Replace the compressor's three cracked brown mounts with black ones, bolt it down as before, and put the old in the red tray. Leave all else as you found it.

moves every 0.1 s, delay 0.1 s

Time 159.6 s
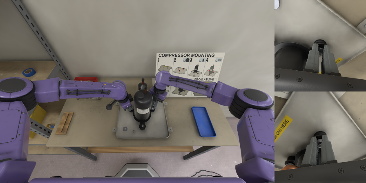C551 R528657345486597481581500441012e597581302 L491657342522597509463500593012e409570304 E500552

R501500499500510500500 L500500500500510500500
R501500499499511500500 L500500501500511500500
R501500499499517500500 L500500501500516500500
R502499498500523500500 L500500502500523499500e500510500
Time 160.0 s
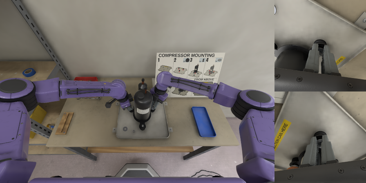C551 R528657345484597483572500431012e599581301 L491657343523597506475500597012e409571304 E500552

R502499498500527500500 L500500502500527499500
R502499498500528500500e512497493 L500500502501529500500
R501499498499529500500 L501500502501529500500
R501499498499529500500 L501500502501529500500e506511502
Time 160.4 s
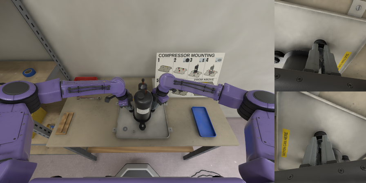C551 R529657344479597490545500411012e603580299 L491657343524597497508501600012e410575305 E500552

R501499497500529500500 L501500502500529500500
R501499497500529500500e509497494 L501500502500529500500
R501499497500529500500 L501500502501529500500
R501499497499529501500 L502500502501529499500
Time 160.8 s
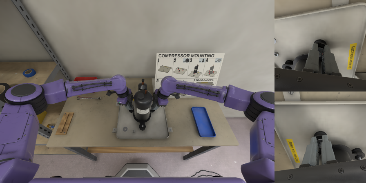C551 R529658344476597498510501401012e607579297 L491658344521597489543501590013e414578306 E500552

R500499497499529501500 L502500502501529499500
R500499497499530500500 L502500502500529500500e512508503
R500499497499530500500 L502500502501529500500
R499499497499528500500 L502500501500527500500
